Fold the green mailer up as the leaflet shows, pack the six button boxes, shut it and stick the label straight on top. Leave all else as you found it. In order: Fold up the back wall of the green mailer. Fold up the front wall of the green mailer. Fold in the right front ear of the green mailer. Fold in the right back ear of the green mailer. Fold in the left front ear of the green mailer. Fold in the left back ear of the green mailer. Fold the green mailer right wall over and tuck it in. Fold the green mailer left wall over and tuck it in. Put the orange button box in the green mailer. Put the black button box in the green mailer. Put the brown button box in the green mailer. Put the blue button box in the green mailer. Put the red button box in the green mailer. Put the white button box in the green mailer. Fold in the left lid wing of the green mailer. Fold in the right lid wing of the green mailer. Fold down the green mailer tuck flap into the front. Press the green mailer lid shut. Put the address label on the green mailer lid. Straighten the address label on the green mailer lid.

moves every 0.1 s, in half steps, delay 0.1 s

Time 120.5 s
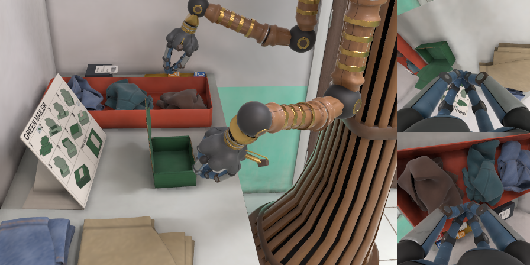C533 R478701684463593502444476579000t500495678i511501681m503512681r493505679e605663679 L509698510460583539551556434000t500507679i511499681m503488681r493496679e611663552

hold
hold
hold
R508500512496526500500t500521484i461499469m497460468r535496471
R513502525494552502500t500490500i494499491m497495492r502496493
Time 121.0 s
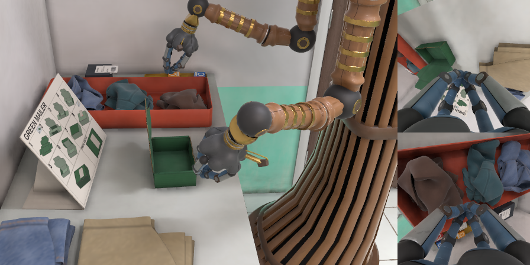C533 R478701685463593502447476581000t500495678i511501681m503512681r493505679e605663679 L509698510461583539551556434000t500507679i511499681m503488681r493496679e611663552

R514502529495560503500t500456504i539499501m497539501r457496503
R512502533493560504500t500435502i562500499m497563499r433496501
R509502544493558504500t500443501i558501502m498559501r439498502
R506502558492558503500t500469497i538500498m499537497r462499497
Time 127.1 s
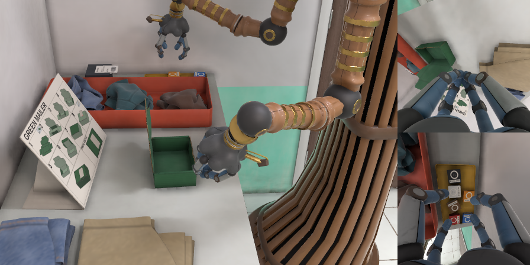C533 R475703743486596524566491575077t500440679i535500680m500537680r440500679e578660686 L509698510461583539551555434000t500507679i511499681m503488681r493496679e611663552

R506522551526506493500i488500497m500489497
R507538567534508490500i488500496m500489497
R507546569537510491500i488500496m500489496
R507556562534508495500i488500495m500489496
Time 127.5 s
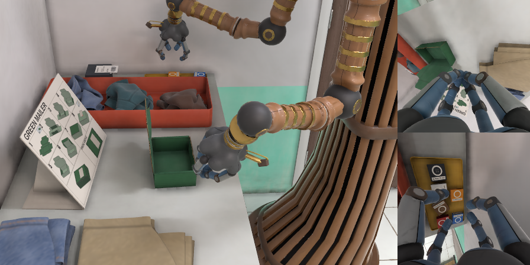C533 R476708753492592539567476570064t500440679i521500676m500524677r440500679e577659686 L509698510461583539551555434000t500507679i511499681m503488681r493496679e611663552

R505568549528506496500i489500495m500489496
R507568533519504497500i489500495m500489496
R504554517512502500500i489500495m500489495
R503534505i489501495m501489495
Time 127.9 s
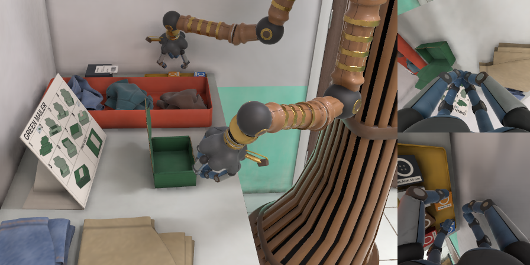C533 R477724765499582558570459559052t500440679i508499671m499511673r440500679e575659687 L509698510461583539551555434000t500507679i511499681m503488681r493496679e611663552

R503514501i489502494m502489494
Ri488503493m503488494
Ri488504492m504488493
Ri488505492m505488493
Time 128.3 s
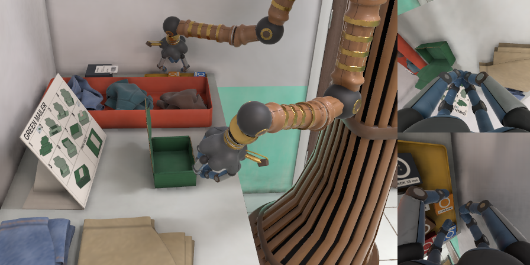C533 R477727765499581559570459558047t500440679i503495670m495507671r440500679e575659687 L509698510461583539551555434000t500507679i511499681m503488681r493496679e611663552

Ri488506492m506488492
Ri488506492m506488492
R503510501499498498500i488506492m506488492
R501522502m507488492
R501530502497498499500i489507492m507488492
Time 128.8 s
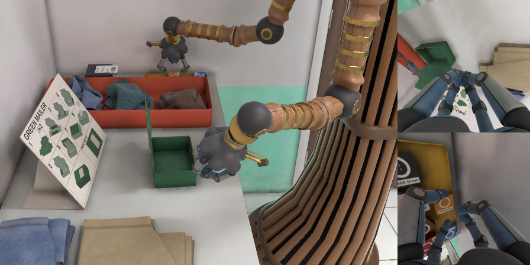C533 R477728766499581558569458559045t500440679i501493669m493504670r440500679e574659687 L509698510461583539551555434000t500507679i511499681m503488681r493496679e611663552

R500530500497498499500m507488492
R500524500
R500516500m508487491
R503508501
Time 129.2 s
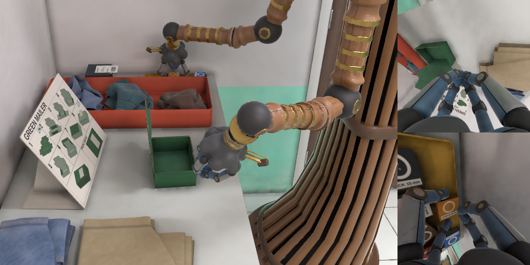C533 R477735766499582557568459560044t500440679i500492668m492504670r440500679e573658688 L509698510461583539551555434000t500507679i511499681m503488681r493496679e611663552

hold
hold
Rt500501499
hold
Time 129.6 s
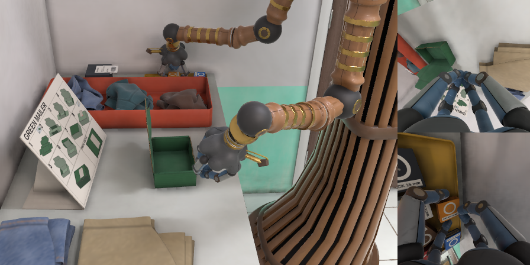C533 R477736766499582557568459560043t500440679i500492668m492503670r440500679e573658688 L509698510461583539551555434000t500507679i511499681m503488681r493496679e611663552

Rt500510500r511500500
Rt500512500
R502498499t500510501r509499500
hold
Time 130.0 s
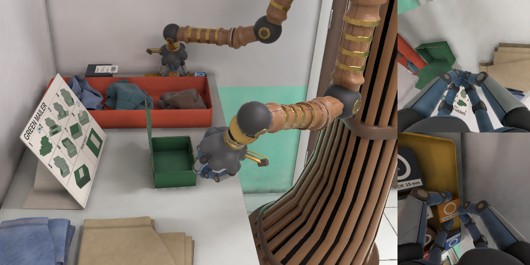C533 R477736766499582557568459560034t500450678i500492668m492503670r449500679e573658688 L509698510461583539551555434000t500507679i511499681m503488681r493496679e611663552

Rt500504500
Rt500505499
Rt500506498
Rt500506497
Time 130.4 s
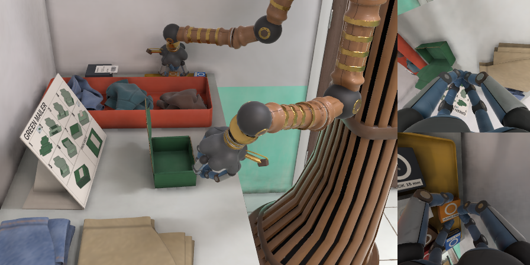C533 R477736766499582557568459560031t500453679i500492668m492503670r448501679e573658688 L509698510461583539551555434000t500507679i511499681m503488681r493496679e611663552

hold
hold
hold
hold
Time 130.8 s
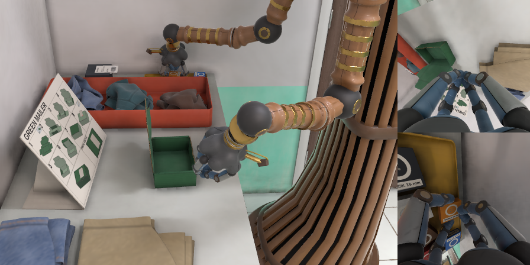C533 R477736766499582557568459560028t500456677i500492668m492503670r447502680e573658688 L509698510461583539551555434000t500507679i511499681m503488681r493496679e611663552

R503472501
R502440499
R502406499499498503500
R503384493499498506500
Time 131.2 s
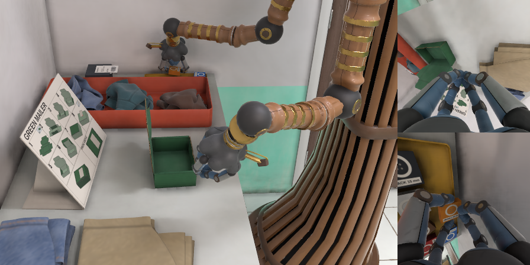C533 R477727765498582557568459561028t500456677i500492668m492503670r447502680e574659687 L509698511461583539551555434000t500507679i511499681m503488681r493496679e611663552

R505384471496492505500
R505398442494486502500
R507434410493478500500
R506468387492470498500
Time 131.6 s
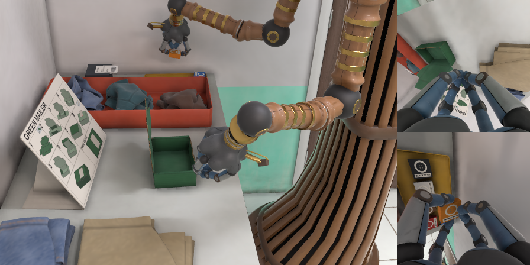C533 R477703756490584554564464568027t500456677i500492668m493503670r447502680e580660685 L509698510461583539551555434000t500507679i511499681m503488681r493496679e611663552

R507488374491468497500
R507496374492468498500
R507500374493466500500
R506502373493466500500
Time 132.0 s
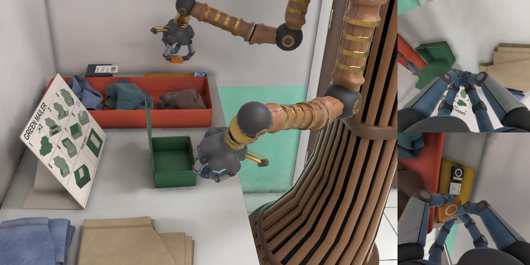C533 R478701728478587545544468584027t500456677i500492668m492503670r447502680e592662681 L509698510461583539551556434000t500507679i511499681m503488681r493496679e611663552

R506502373493466500500
R506500373496466500500
R506500373495466503500
R509502373495466503500
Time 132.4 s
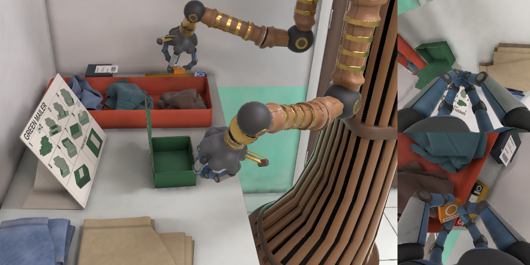C533 R479701700467588535521471593027t500456677i500492668m493503670r447502680e602663678 L509698510461583539551555434000t500507679i511499681m503488681r493496679e611663552

R510502375498466504500
R511504376499466506500
R514506377499466503500
R517508378499466503500
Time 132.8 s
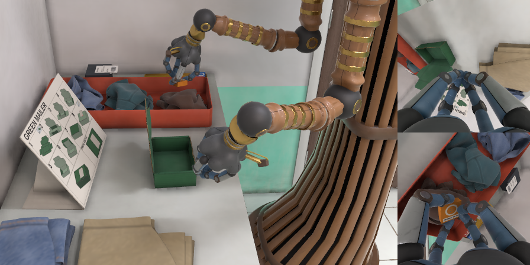C533 R481702671457587524497472596027t500456677i500492668m492503670r447502680e609663678 L509698510461583539551556434000t500507679i511499681m503488681r493496679e611663552

R518510377499468503500
R521512377501470502500
R521512377502470503500
R519512378502468503500
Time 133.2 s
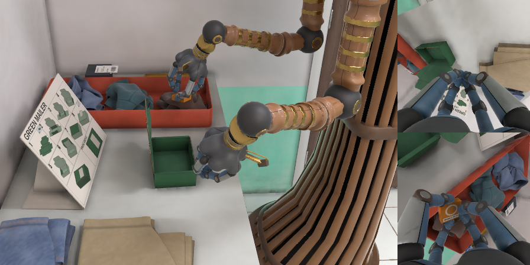C533 R485704643451586515475470592027t500456677i500492668m493503670r447502680e611663677 L509698510461583539551556434000t500507679i511499681m503488681r493496679e611663552

R520512380503468505500
R522514379503470505500
R520514380502470506500
R516514380503470508500
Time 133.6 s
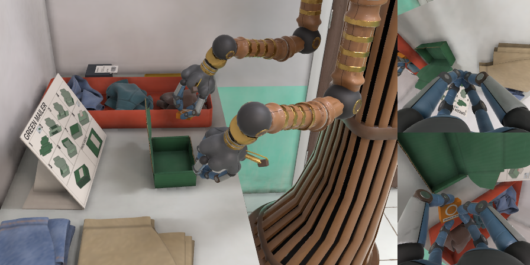C533 R489708614446584505455466582027t500456677i500492668m493503670r447502680e608663676 L509698510461583539551555434000t500507679i511499681m503488681r493496679e611663552

R501524383504470507500
R478532388504472507500
R448542405503474508500
R429548427501478509500
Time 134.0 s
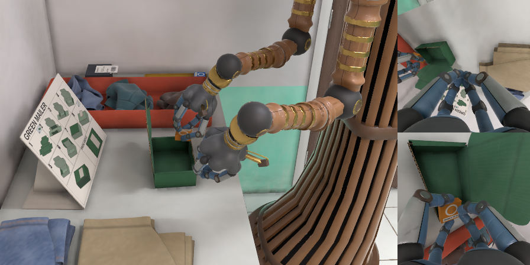C533 R488713591441581498442460571027t500456677i500492668m492503670r447502680e598663671 L509698510460583539551555434000t500507679i511499681m503488681r493496679e611663552

R435540451500484507500
R454526470500490504500
R478512488
hold
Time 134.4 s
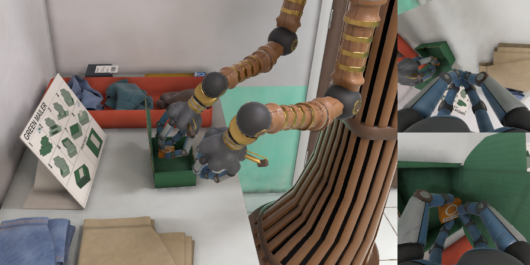C533 R474722577438578493436455562027t500456677i500492668m493503670r447502680e584660664 L509698510461583539551555434000t500507679i511499681m503488681r493496679e611663552

hold
R500498504
hold
hold
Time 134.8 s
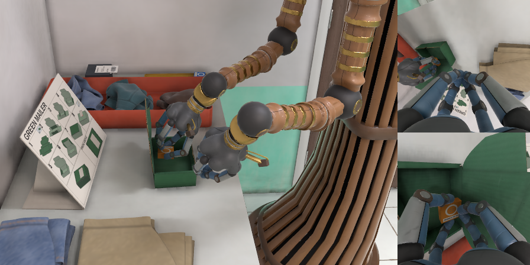C533 R474722577438578492436455563027t500456677i500492668m493503670r447502680e583660663 L509698510460583539551556434000t500507679i511499681m503488681r493496679e611663552

R499498503
R500498504
hold
hold
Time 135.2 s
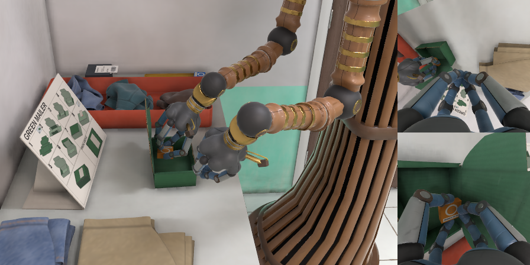C533 R473722577438578492436455563027t500456677i500492668m493503670r447502680e583660664 L509698510461583540551556434000t500507679i511499681m503488681r493496679e611663552

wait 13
R501500502498498501500
R497518499498494501500
R494536499500490500500
R493542500500490500500
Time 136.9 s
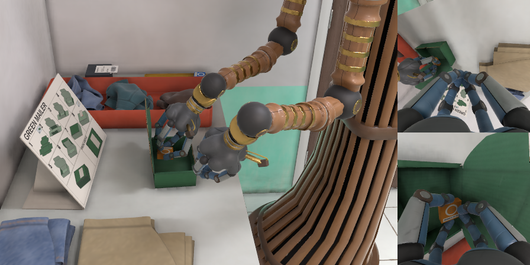C533 R473724577438578490435455562027t500456677i500492668m493503670r447502680e584660664 L509698510461583540551556434000t500507679i511499681m503488681r493496679e611663552

R496542500500492500500
R498534501
R501524502
R501510502
